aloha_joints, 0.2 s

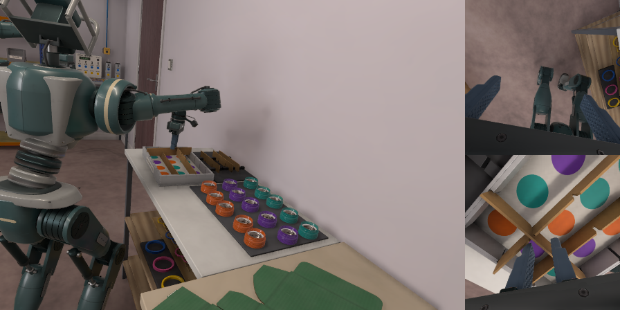R joints 107 56 -117 98 -77 77 -54, 458 -296 72, -7 6 -100, -100 -4 7, 24. L joints 138 51 -108 112 125 -98 59, 359 211 302, 0 0 -100, 0 -100 0, 110. Torso joints 318. Base. Camera -888 -662 499, 95 6 -30, 10 -98 15
[2.412, 0.886, -1.878, 1.961, 2.184, -1.714, 1.038, 1.00, 1.863, 0.976, -2.036, 1.709, -1.344, 1.352, -0.950, 0.22, 0.318, 0.000, 0.000, 0.000]

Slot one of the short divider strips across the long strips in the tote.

[2.413, 0.886, -1.878, 1.962, 2.184, -1.714, 1.039, 1.00, 1.869, 0.979, -2.027, 1.755, -1.401, 1.343, -1.069, 0.23, 0.318, 0.000, 0.000, 0.000]
